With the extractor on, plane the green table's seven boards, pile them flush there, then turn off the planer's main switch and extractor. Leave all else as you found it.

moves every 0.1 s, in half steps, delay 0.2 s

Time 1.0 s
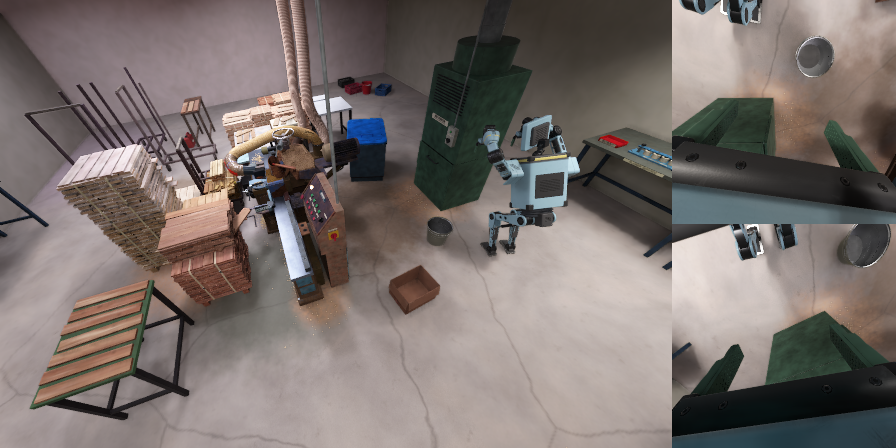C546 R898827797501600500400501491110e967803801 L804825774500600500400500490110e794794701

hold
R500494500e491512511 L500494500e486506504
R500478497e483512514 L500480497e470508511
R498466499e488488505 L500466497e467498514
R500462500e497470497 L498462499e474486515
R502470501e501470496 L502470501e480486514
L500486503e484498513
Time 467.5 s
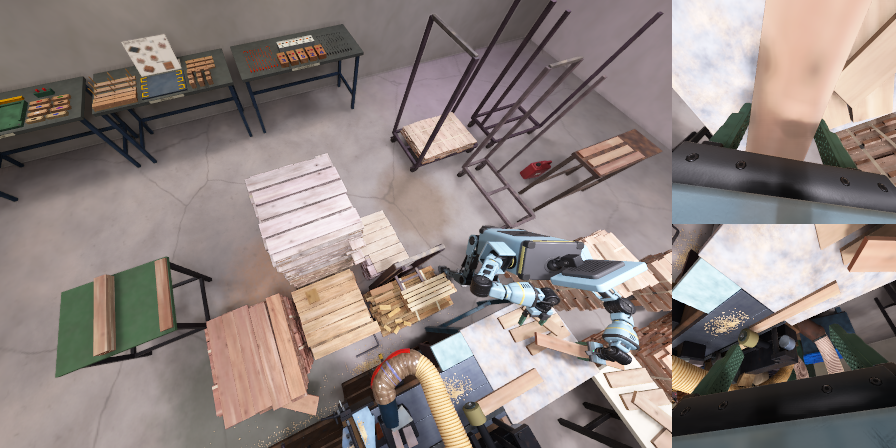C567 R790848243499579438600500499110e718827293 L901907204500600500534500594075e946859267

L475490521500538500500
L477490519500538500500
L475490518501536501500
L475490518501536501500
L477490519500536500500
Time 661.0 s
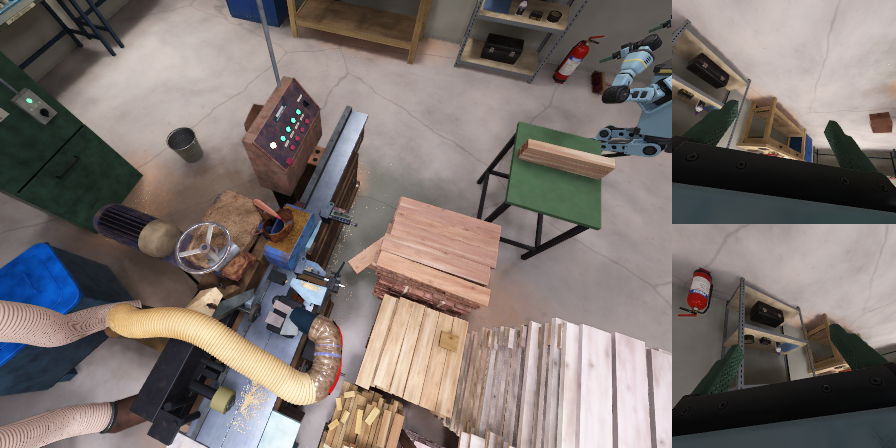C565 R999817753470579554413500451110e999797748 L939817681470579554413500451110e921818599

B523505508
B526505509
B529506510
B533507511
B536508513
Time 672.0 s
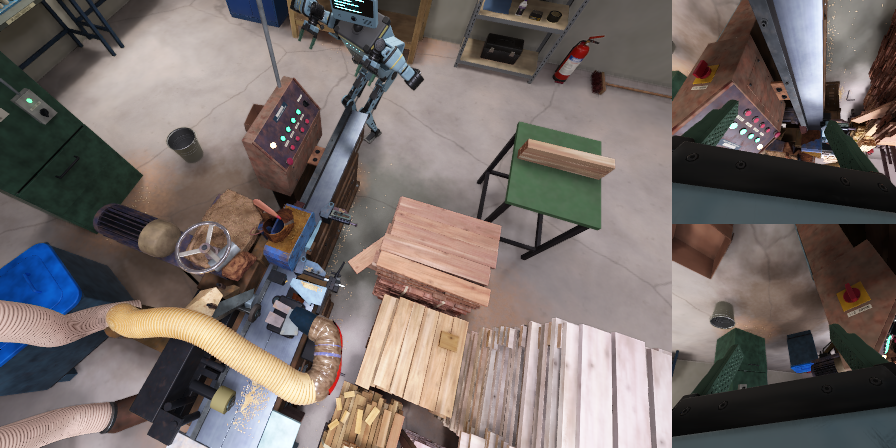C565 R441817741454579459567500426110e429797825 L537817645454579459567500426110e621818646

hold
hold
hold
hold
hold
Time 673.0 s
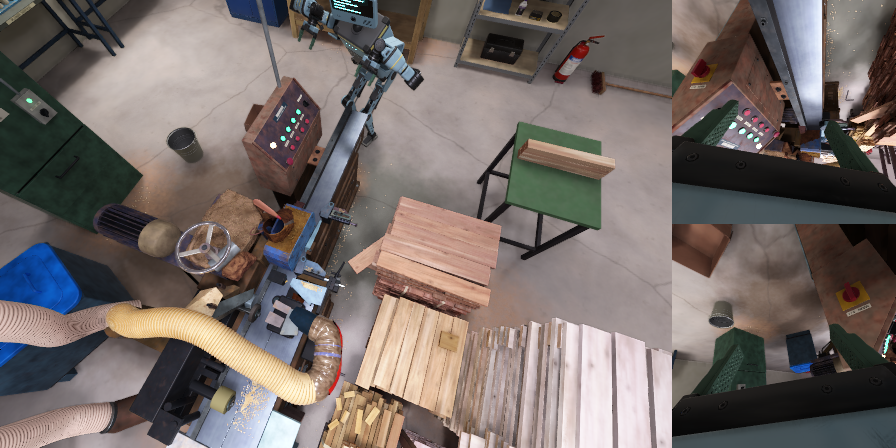C565 R441817740454579459567500426110e428797825 L537817645454579459567500426110e621818646

R500518480494496504460
R501536460488492510460
R501554442480490514460
R501566430476488514464
R503570426474486516500
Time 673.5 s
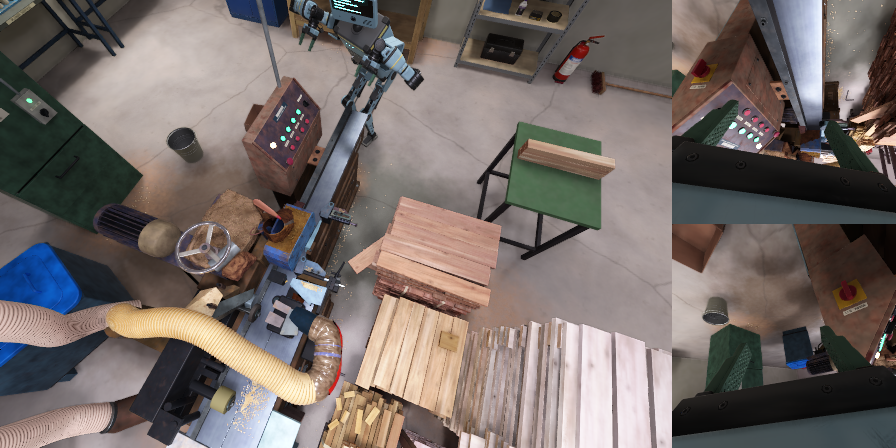C565 R441822734452574452570499428074e426802822 L537817645454579459567500426110e621818646

R503570424474486516500e485546466
R503570424474486516500
R505568426474484518500
R505568426474484518500
R505568426474486516500
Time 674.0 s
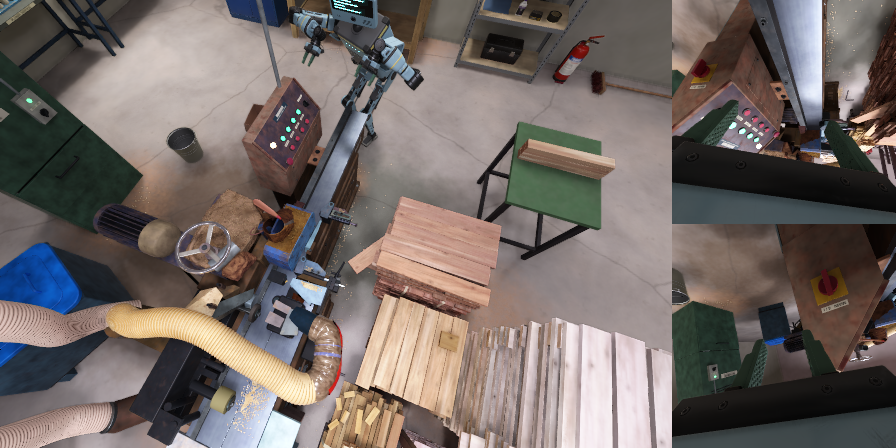C565 R442841715449553432578495438045e423816812 L537817645454579459567500426110e621818646

R505568426474486516500e501572456
R505568426474486518500e505572458
R505568426474486518500e509578460
R505568428474486516500e515580460
R503568430474486516500e519578462
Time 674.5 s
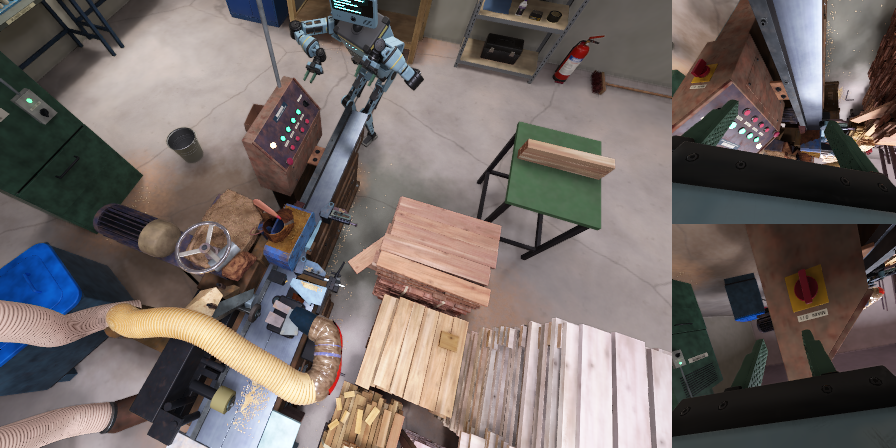C565 R443859695453527416587496450045e423835800 L537817645454579459567500426110e621818646

R503564432474488516500e523574462
R505554444480490514500
R503540460486492510500
R500522480492496506500
R500508494496498502500
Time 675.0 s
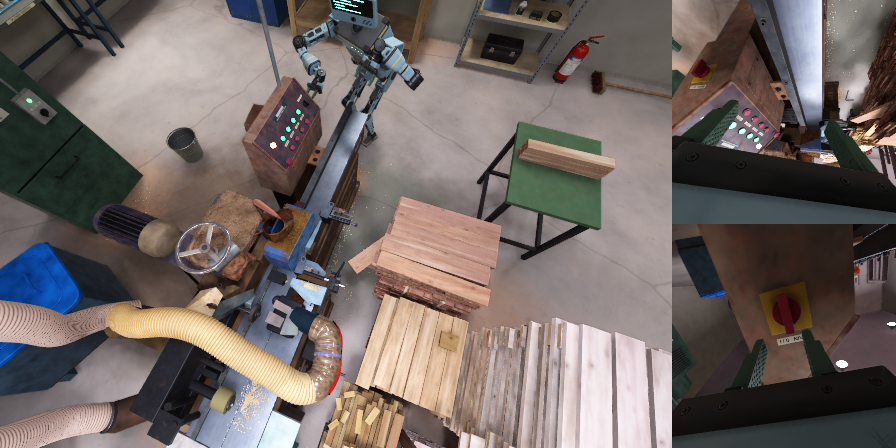C565 R445876678461503408592499461045e429853791 L537817645454579459567500426110e621818646

hold
hold
hold
hold
hold
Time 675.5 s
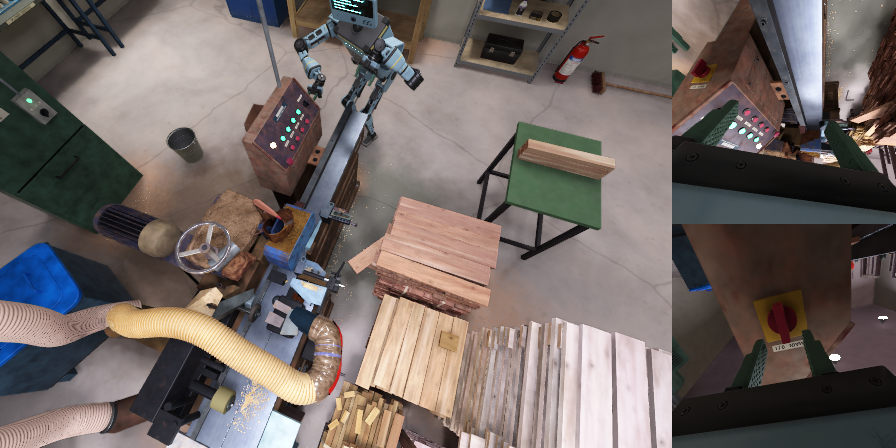C565 R445878676463500407593500463045e430854791 L537817645454579459567500426110e621818646

hold
R490498478
R479496458e508492472
R477496448e511490464
R477498450e511492466
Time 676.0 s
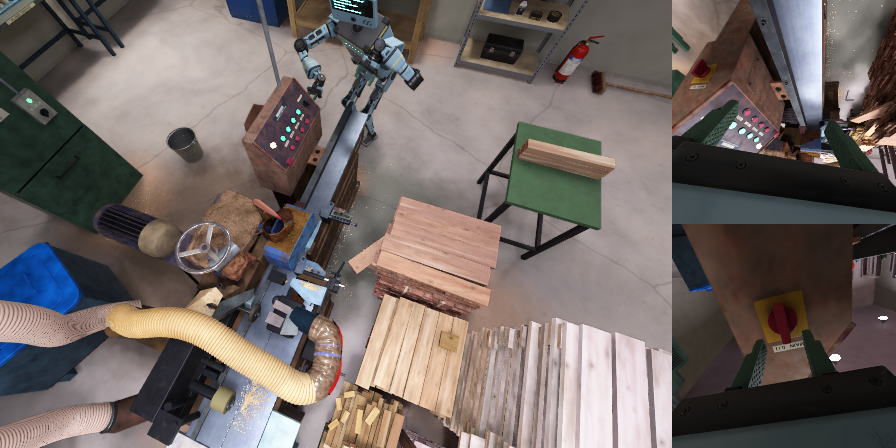C565 R443877673462500407593500462045e430854788 L537817646454579459567500426110e621818646

R481498456
R485500464
R487500468
R487500470
R492500482
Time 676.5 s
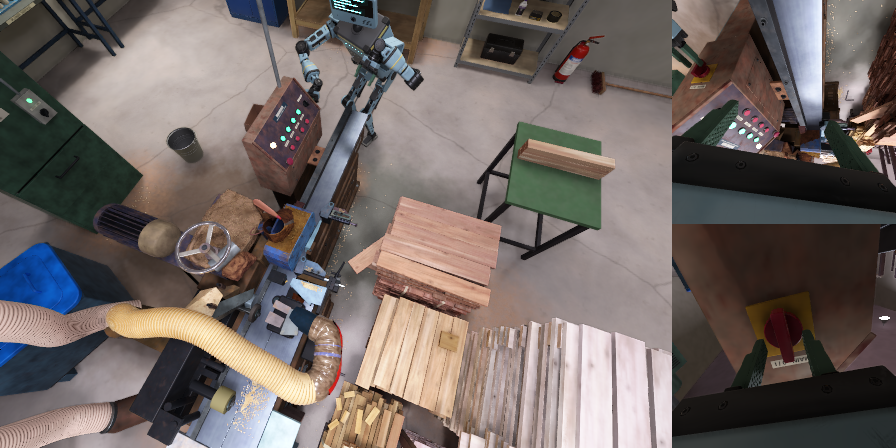C565 R438877661462500407593500462045e434853780 L537817645454579459567500426110e621818646

hold
hold
R500500500500500500460
R500500500500500500460
R500500500500500500460
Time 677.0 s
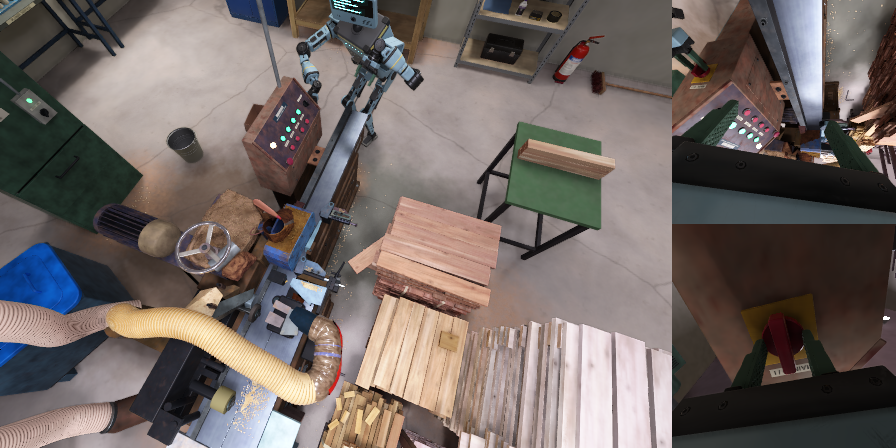C565 R436877658462500407593500462045e435853779 L537817645454579459567500426110e621818646

R500500500500500500470
hold
hold
hold
hold
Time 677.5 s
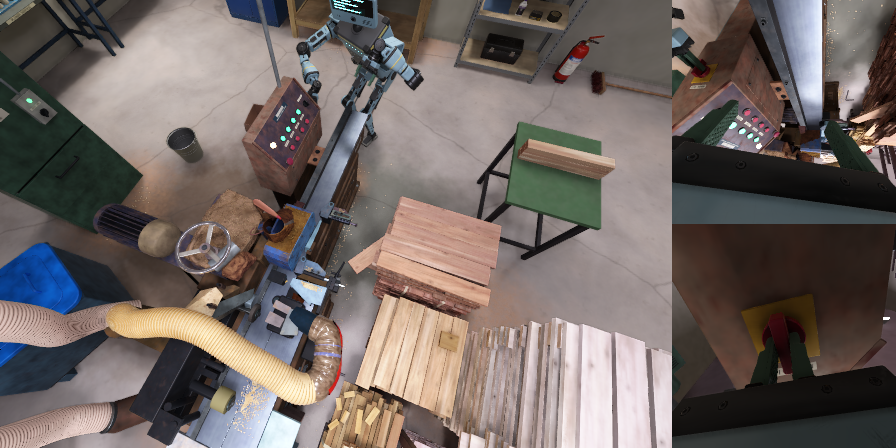C565 R436877658462500407593500462016e435853779 L537817645454579459567500426110e621818646

R500500500502500502500
R500500500506500516500
R502500500513500532500e498476490
R502500500521500548500
R502500500525500562500e500458480
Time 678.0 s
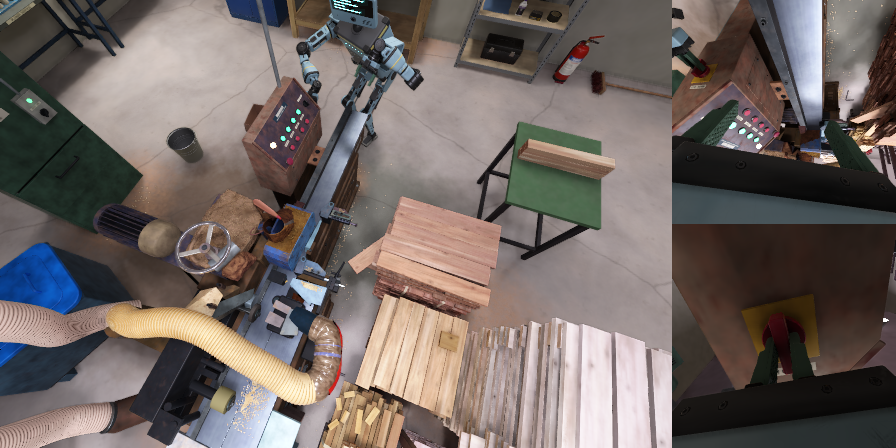C565 R436877658463500407592507463016e434851778 L537817645454579459567500426110e621818646

R502500500527500568500
R502500500527500568500
R502500500527502566500e506458478
R502500500527502566500
R502500500527500566500e510458474
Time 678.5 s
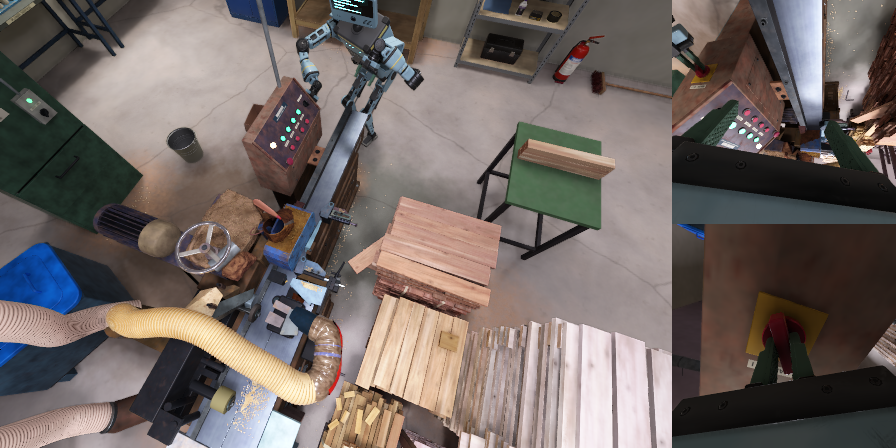C565 R436877658463500407572563471016e435841773 L537817645454579459567500426110e621818646

R500500500527500566500
R500500500527500564500e508480484
R500500500525502562500e504494494
R500500500521502552500e500500502
R500500500515502536500e498508504
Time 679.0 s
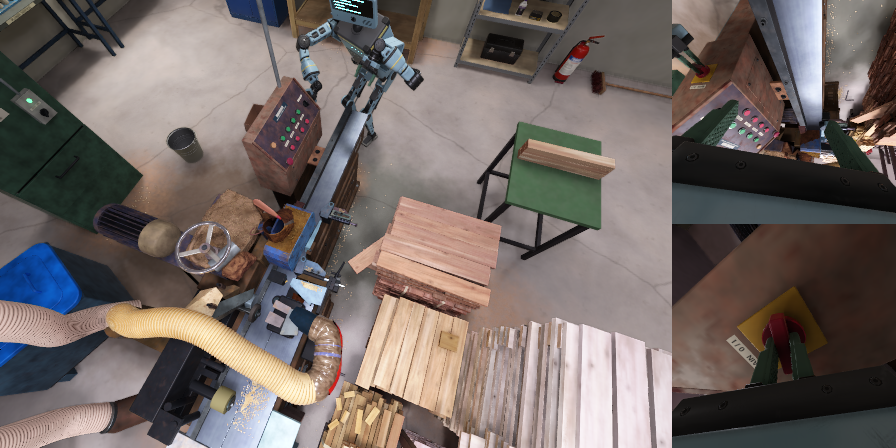C565 R436877658463500407521597492016e436833769 L537817645454579459567500426110e621818646

R500500500506502518500
hold
hold
R500500500502500504529
hold
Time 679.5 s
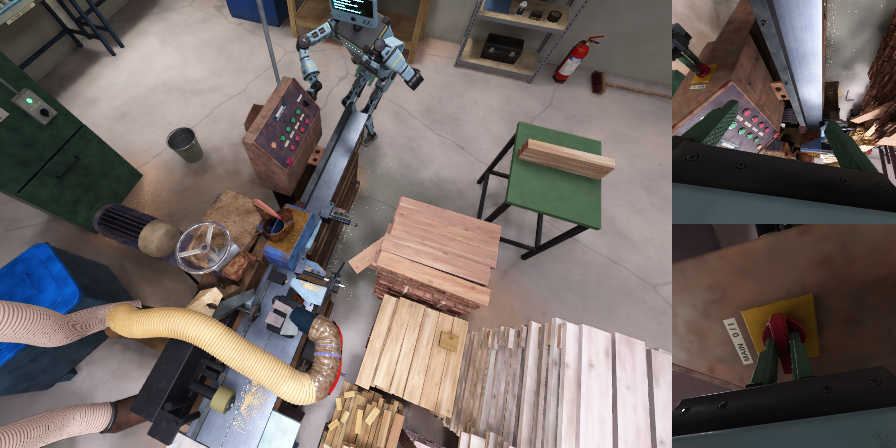C565 R436877658463500407500600500016e436834769 L537817645454579459567500426110e621818646

R500500500500502502500
hold
R502500504
R510498528
R523498558
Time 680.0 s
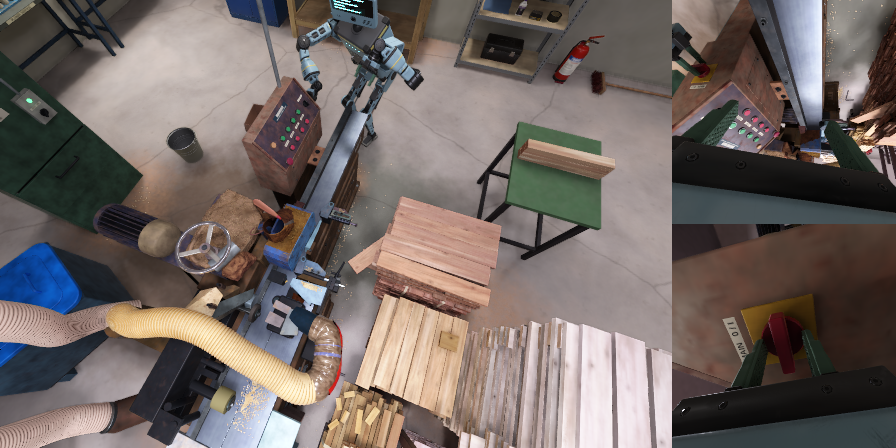C565 R436877658462500407498600501045e436834769 L537817645454579459567500426110e621818646

R531496583500502498500e473486544
R534492595498504494540e473484548
R526478590498510484540
R513466574496516474540
R503458560493520468540
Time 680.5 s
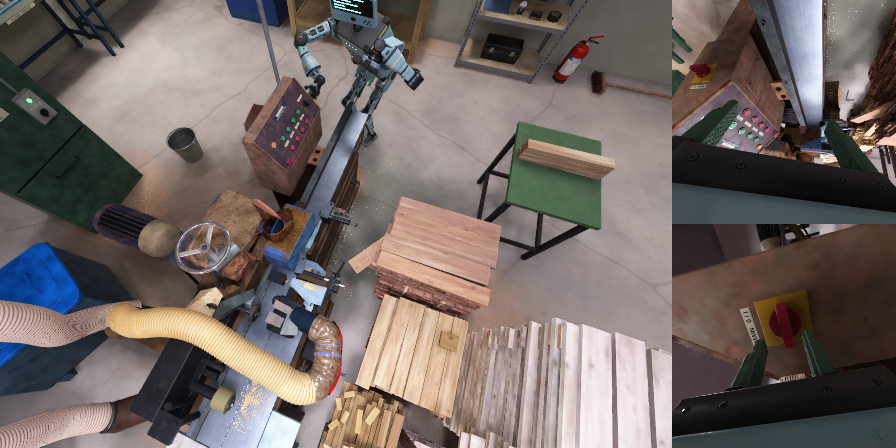C565 R444876677460501408502600500057e429831781 L537817645454579459567500426110e621818646

R499458552493522468531e488484528
R499458546493522468500
R499458546493520468500
R499460546495520468500
R499458548495522466500
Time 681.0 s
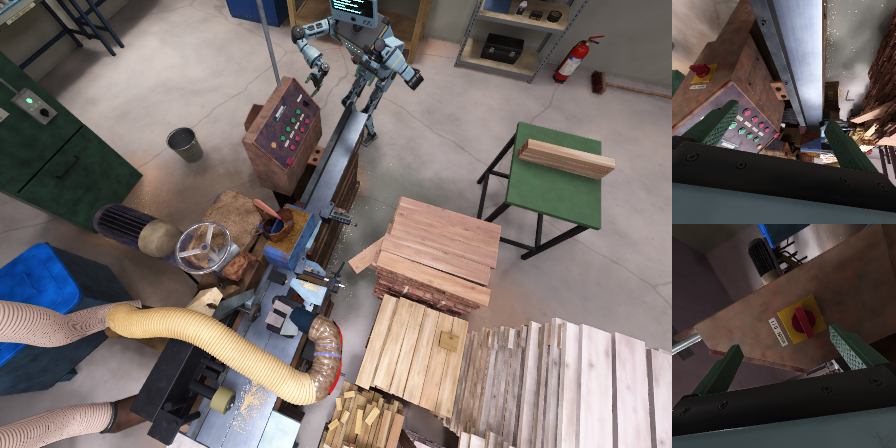C565 R445864692445510417530595492110e426828790 L537817645454579459567500426110e621818646

R501460546493522468500e494480518
R501460546493520468500e494480522
R501460546495520468500
R499460548495522468500
R501460548495522468500
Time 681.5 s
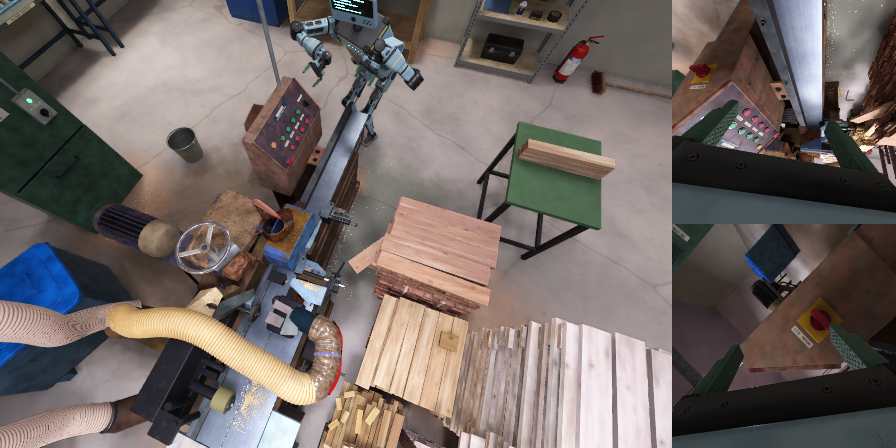C565 R445853705436525427555581480110e424823796 L537817645454579459567500426110e621818646

R503460546493522468500
R503460546493522468500e498482516
R503462546495520468500e498478520
R503460546495520468500e498476522
R503460548495522468500e502462526
